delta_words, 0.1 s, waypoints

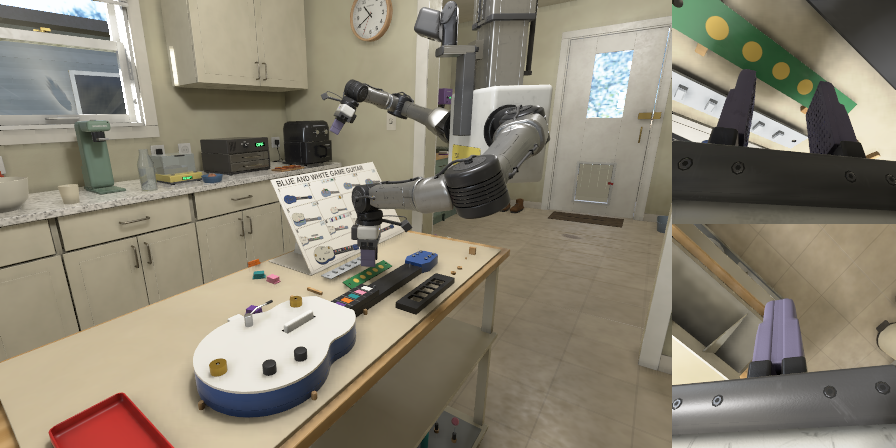R -5 38 1536, -52 85 -7, -19 -4 98, 0. L 81 372 958, -1 100 0, -21 0 -98, 43. Base. Camera 436, -1 27 96, 100 3 0

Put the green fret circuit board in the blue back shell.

R right 0 L down 3 away 1 cw 9 B500500500
